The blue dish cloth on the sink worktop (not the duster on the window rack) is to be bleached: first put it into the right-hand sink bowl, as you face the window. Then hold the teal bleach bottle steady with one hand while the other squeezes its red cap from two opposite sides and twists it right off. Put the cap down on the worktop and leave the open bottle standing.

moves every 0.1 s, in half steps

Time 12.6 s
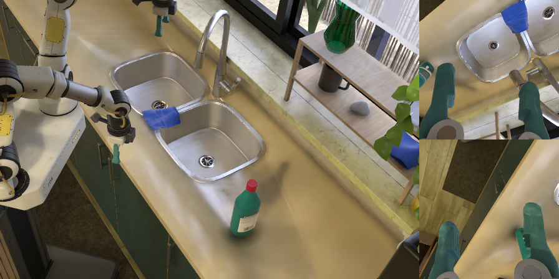C546 R456794509500600500522500598072e392704483 L482747610500600500522500597072e405711595

R498500499 L498498499
R498502499 L498502499
R498512499e500512500 L499512497e500512500
R499524497e498526499 L498524496e500526500
R499538497e498540499 L497536498e500540500
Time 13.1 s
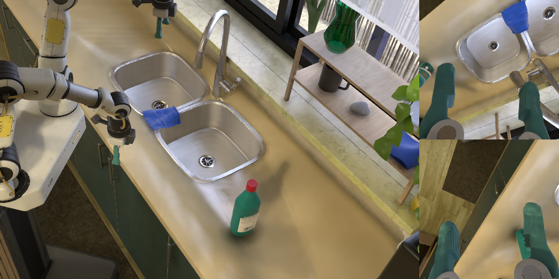C546 R456796510500600500522500598072e393707483 L482750610500600500522500597072e405713596

R499546497e500546500 L498546499e498544499
R498558499e505548503 L498558499e497546501
R498554499e503546502 L499554497e497546501
R497548498e500546500 L498548499e499546502
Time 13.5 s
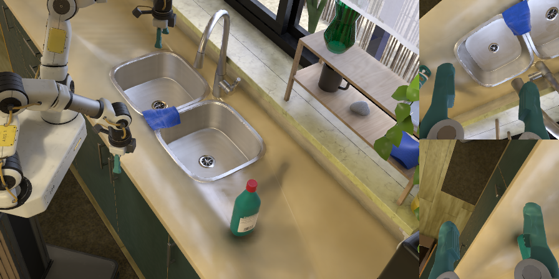C546 R456807509500600500522500598072e393716483 L482761610500600500522500597072e405722596

R497542498e498544499 L498542499e500546500
R497544498e500546500 L497542498e500546500
R499542497e498546499 L498540496e500546500
R499544497e498546499 L498542496e500546500
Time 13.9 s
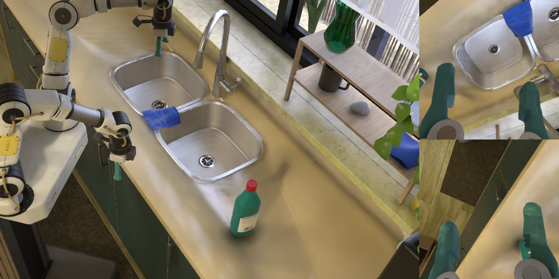C546 R456816509500600500522500598072e393725483 L482769610500600500522500597072e405731596

R498544499e498546499 L499544497e500546500
R498546499e500546500 L498546499e500546500
R498544499e500546500 L498544499e500546500
R499544497e500546500 L497544498e500546500
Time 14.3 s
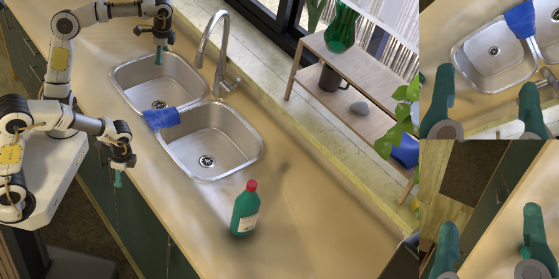C546 R456825509500600500522500598072e393734483 L482778610500600500522500597072e405740596

R498544499e500546500 L497542498e500546500
R498546499e500546500 L498546499e500546500
R498542499e498544499 L499542497e501544498
R499534497e495542497 L499532497e501544498
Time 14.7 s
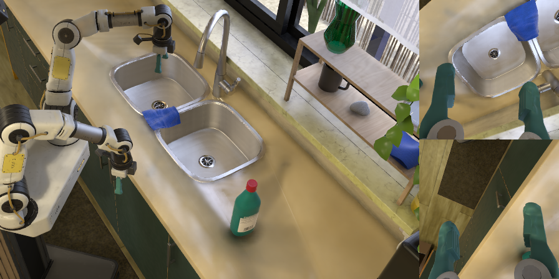C546 R456834510500600500522500598072e393743483 L482787610500600500522500597072e405749596

R499520497e494532499 L498518499e503532499
hold
hold
hold
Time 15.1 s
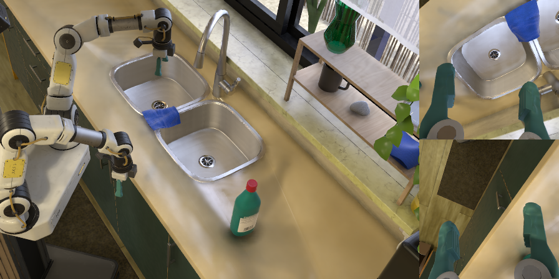C546 R456836509500600500522500598072e392747483 L482790610500600500522500597072e405753595

hold
hold
R511500497503498495500 L496512502500510500500
R527502498506496490500 L495530509500524500500
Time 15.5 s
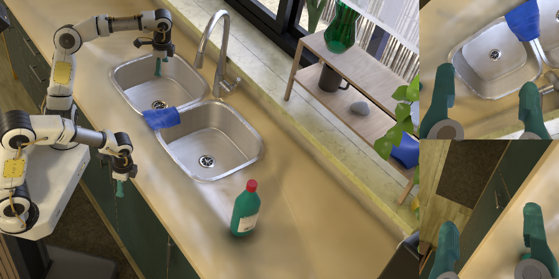C546 R458836509502600501521498598072e393747483 L481791610500600500526500596072e405753596

R552502499509492482500 L493554519500542500500
R574504498511490474500 L491576527500560500500
R598504496513488463500 L489600538500578500500
R615504495512486453500 L488614544500590500500
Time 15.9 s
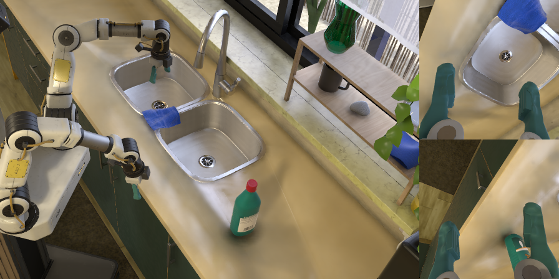C546 R474837509520598509513488598072e397748483 L480808617499600500565501576072e402758603

R623504493509486447500 L487620546501594498500
R623502493505488442500 L485620545501596498500
R622500492502492438500 L485620545501596498500e487570564
R619500492498494433500 L485622545500598500500
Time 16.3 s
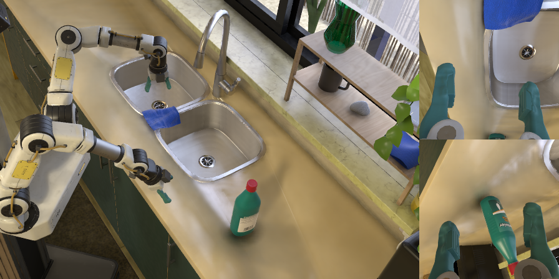C546 R498838508554583514500483599072e405751484 L477832626500600500598500520072e400769616

R616498493496494432500 L485622547500598500500
R612496493496494432500 L485620547501596498500
R613496491496494432500 L485620545501596498500
R611496490495496434500 L485620545501596498500
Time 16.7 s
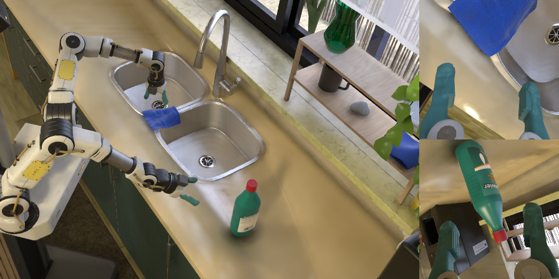C546 R521838507584553515490488599072e416759489 L475857635500600499590500456072e399784625

R607496492495496434500 L487610541501586498500
R602496494496496437500 L487594537503574499500
R587498494496496444500 L491566527503554499500
R571498494496496453500 L492542516502536501500
